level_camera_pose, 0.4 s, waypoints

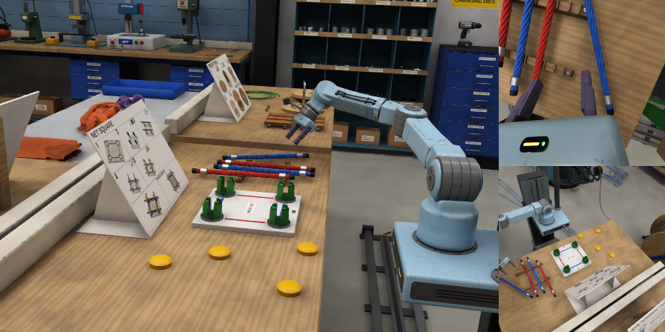R 163 514 1931, -63 76 -19, -30 -1 95, 64. Camera 616, 1 31 95, 100 -4 0
R541628733437576481470499595064

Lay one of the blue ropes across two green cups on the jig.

R522641739439576478465500594033
